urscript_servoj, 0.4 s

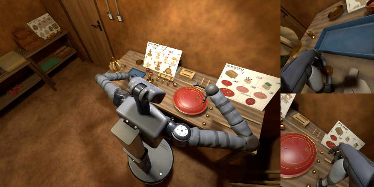R joints 85 64 -64 129 69 -91 60, 470 -241 312, -1 0 -100, 100 0 -1, 61, tips 15 -5 124, 15 98 126, 6 44 75, -10 40 66, -21 39 59. L joints 56 79 -91 88 37 -46 91, 475 582 -4, 1 0 -100, -67 -75 -1, 20, tips 16 -20 106, 17 -66 107, 6 -43 74, -10 -40 66, -22 -39 60. Torso joints 671. Base. Camera -213 -275 1165, 41 44 -80, 60 -79 -12
servoj([1.4860, 1.1236, -1.1127, 2.2475, 1.2097, -1.5916, 1.0543]) # right
rq_move(94) # right
set_thumb([0.015, -0.005, 0.124]) # right
set_index([0.015, 0.098, 0.126]) # right
set_middle([0.006, 0.044, 0.075]) # right
set_ring([-0.010, 0.040, 0.066]) # right
set_little([-0.021, 0.039, 0.059]) # right
servoj([0.9806, 1.3795, -1.5829, 1.5442, 0.6397, -0.7951, 1.5816]) # left
rq_move(203) # left
set_thumb([0.016, -0.020, 0.106]) # left
set_index([0.017, -0.066, 0.107]) # left
set_middle([0.006, -0.043, 0.074]) # left
set_ring([-0.010, -0.040, 0.066]) # left
set_little([-0.022, -0.039, 0.060]) # left
set_torso([0.671])
set_base([0.000, 0.000, 0.0000])

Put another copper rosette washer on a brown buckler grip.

servoj([1.4865, 1.1203, -1.1136, 2.2455, 1.2087, -1.5931, 1.0548]) # right
rq_move(93) # right
set_thumb([0.015, -0.005, 0.125]) # right
set_ring([-0.010, 0.040, 0.067]) # right
set_little([-0.021, 0.039, 0.058]) # right
servoj([0.9790, 1.3765, -1.5844, 1.5405, 0.6397, -0.7928, 1.5815]) # left
rq_move(247) # left
set_thumb([0.016, -0.026, 0.105]) # left
set_index([0.018, -0.063, 0.106]) # left
set_middle([0.006, -0.043, 0.071]) # left
set_ring([-0.010, -0.040, 0.063]) # left
set_little([-0.021, -0.039, 0.057]) # left
set_base([0.000, 0.000, -0.0003])
